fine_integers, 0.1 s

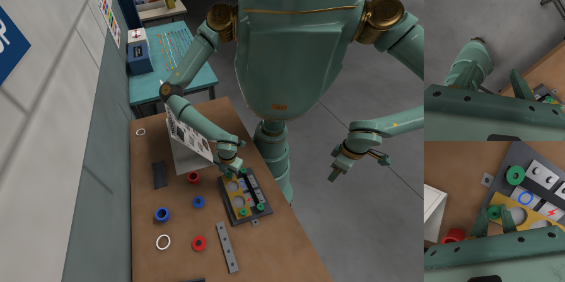R 369 -172 58, 0 0 -100, 34 94 0, 24. L 337 225 142, -1 0 -100, 84 -54 0, 66. Base. Camera 802 -66 806, -61 -23 -76, -24 97 -10
36864,-17229,5799,-5392,-30936,21,2413,33734,22502,14227,-27540,-15087,80,6569,0,0,0

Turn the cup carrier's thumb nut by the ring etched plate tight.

36904,-17239,5889,-12588,-28762,18,14,33733,22503,14222,-27538,-15085,77,6569,0,-3,-1
